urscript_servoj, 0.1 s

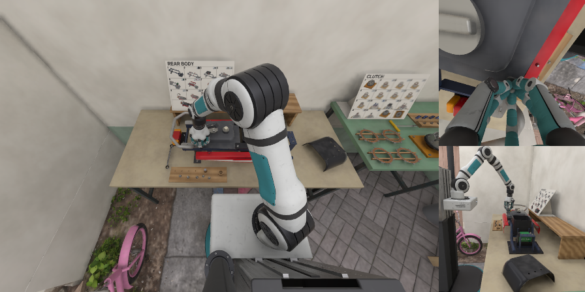R joints -33 32 106 6 42 -119, 491 299 194, -3 6 -100, -84 53 6, 8, tips 0 -12 146, 12 -4 147, 7 10 147, -7 9 146, -10 -3 146. Torso joints 713. Base. Head 0 57. Camera 12 189 906, 54 0 -84, 0 -100 0
servoj([-0.5728, 0.5564, 1.8464, 0.0975, 0.7341, -2.0750])
rq_move(243)
set_thumb([0.000, -0.012, 0.146])
set_index([0.012, -0.004, 0.147])
set_middle([0.007, 0.010, 0.147])
set_ring([-0.007, 0.009, 0.146])
set_little([-0.010, -0.003, 0.146])
set_torso([0.713])
set_base([0.000, 0.000, 0.0000])
set_head([0.0013, 0.9957])

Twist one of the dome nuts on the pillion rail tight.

servoj([-0.5740, 0.5572, 1.8420, 0.0930, 0.7427, -1.6156])
rq_move(255)
set_thumb([0.000, -0.002, 0.141])
set_index([-0.003, 0.002, 0.137])
set_middle([-0.001, -0.003, 0.137])
set_ring([0.002, -0.002, 0.138])
set_little([0.004, 0.000, 0.137])
set_base([0.000, 0.000, 0.0002])
